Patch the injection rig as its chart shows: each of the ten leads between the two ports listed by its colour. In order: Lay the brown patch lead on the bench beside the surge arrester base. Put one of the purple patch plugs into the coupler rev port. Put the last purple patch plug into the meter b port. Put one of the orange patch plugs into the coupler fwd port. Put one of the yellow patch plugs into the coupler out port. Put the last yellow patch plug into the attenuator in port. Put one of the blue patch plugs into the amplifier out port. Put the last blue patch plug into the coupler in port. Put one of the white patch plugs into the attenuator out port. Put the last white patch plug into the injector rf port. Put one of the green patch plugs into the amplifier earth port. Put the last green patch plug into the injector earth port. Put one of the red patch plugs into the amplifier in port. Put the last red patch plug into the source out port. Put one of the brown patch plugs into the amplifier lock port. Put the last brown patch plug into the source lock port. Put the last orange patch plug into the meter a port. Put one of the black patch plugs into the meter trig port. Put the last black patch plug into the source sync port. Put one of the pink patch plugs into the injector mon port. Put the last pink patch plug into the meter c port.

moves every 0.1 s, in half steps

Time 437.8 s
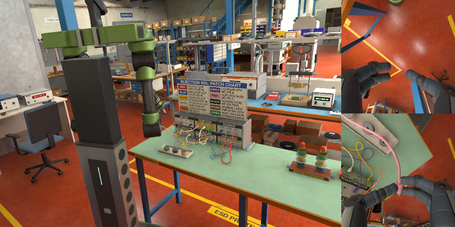C519 R463643654487595527402492483004t500492626i512513630m488512631e461622557 L357672686498596527400500492027t500523629i512479631m488479631e349621590

R617518561492572503500
R619550567492566503500
R617570568492558503500
R613580569494552502500
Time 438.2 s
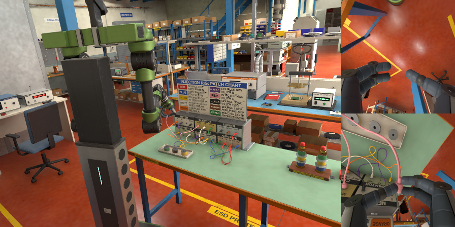C519 R482648665495596527403489521004t500492626i512513630m488512631e459623573 L357672686498596527400500492027t500523629i512479631m488479631e349621590

R609586569496548501500
R602590569496542500500
R591588567496534500500
R579584565497524499500
